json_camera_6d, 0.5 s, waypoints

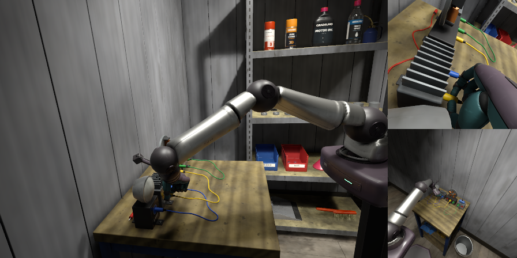R -81 241 819, -12 93 35, 35 -29 89, 0, tips 17 35 106, 19 56 108, 7 45 63, -10 43 55, -22 42 51. Base. Camera 498, -7 -96 -29
{"arm": {"position": [-0.081, 0.241, 0.819], "rotation": [-0.928, -0.232, 0.291, 0.352, -0.290, 0.890], "gripper": 0.000, "thumb": [0.017, 0.035, 0.106], "index": [0.019, 0.056, 0.108], "middle": [0.007, 0.045, 0.063], "ring": [-0.010, 0.043, 0.055], "little": [-0.022, 0.042, 0.051]}, "base": [0.000, 0.000, 0.000]}

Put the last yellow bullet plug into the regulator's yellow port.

{"arm": {"position": [-0.091, 0.239, 0.823], "rotation": [-0.925, -0.235, 0.297, 0.359, -0.290, 0.887], "gripper": 0.000, "thumb": [0.023, 0.057, 0.092], "index": [0.023, 0.037, 0.095], "middle": [0.007, 0.046, 0.062], "ring": [-0.010, 0.043, 0.055], "little": [-0.022, 0.042, 0.051]}, "base": [0.000, 0.000, 0.000]}
